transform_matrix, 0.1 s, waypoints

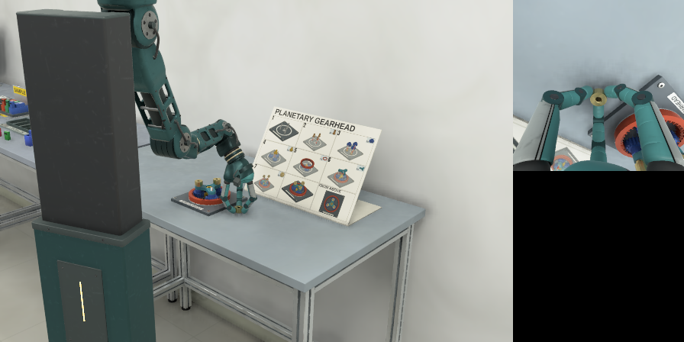R 469 -99 17, 0 0 -100, 17 98 0, 21, tips 0 -19 152, 17 10 152, -16 9 152. Base. Camera -1075 -760 745, 88 34 -34, 37 -93 1
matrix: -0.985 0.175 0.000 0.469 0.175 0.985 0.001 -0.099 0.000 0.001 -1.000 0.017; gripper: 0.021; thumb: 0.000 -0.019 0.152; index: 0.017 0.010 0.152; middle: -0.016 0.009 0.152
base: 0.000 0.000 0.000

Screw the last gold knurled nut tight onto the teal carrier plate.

matrix: -0.985 0.175 0.000 0.469 0.175 0.985 0.001 -0.097 0.000 0.001 -1.000 0.058; gripper: 0.007; thumb: 0.000 -0.011 0.149; index: 0.008 0.005 0.148; middle: -0.007 0.004 0.148
